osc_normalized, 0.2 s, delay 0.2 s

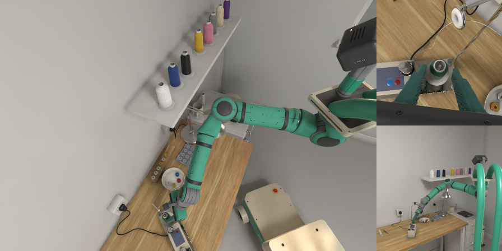R 46 758 118, 3 49 -87, 100 -6 0, 52. Camera -188 646 1187, 56 -13 -82, -32 -94 -7

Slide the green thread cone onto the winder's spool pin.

[-0.009, -0.135, 0.238, 0.000, 0.000, 0.000, -0.40]
